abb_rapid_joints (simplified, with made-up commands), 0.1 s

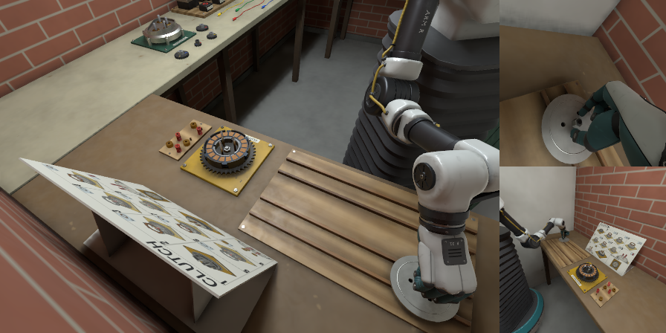R joints 20 14 89 13 -72 1, 549 -321 36, 0 0 -100, 100 -3 0, 13, tips 15 27 125, 15 66 125, 6 43 74, -10 40 66, -21 39 60. Torso joints 424. Base. Camera 667 -636 558, -65 1 -76, 8 100 -6
MoveAbsJ [20.1,13.9,89.4,12.9,-72.4,1.3], v10, fine, tool0;
g_MoveTo 12.8;
Set_thumb [15.3,26.8,124.7];
Set_index [15.1,65.7,125.4];
Set_middle [6.3,43.5,74.0];
Set_ring [-9.9,39.9,66.0];
Set_little [-21.1,38.8,59.6];
Set_torso [424.3];
Set_base [0.0,0.0,0.0];

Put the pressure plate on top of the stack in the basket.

MoveAbsJ [20.0,13.8,89.0,12.8,-71.7,1.2], v40, fine, tool0;
g_MoveTo 12.6;
Set_thumb [15.4,26.8,124.7];
Set_index [14.9,66.2,125.5];
Set_middle [6.3,43.4,74.0];
Set_little [-21.6,38.8,59.8];
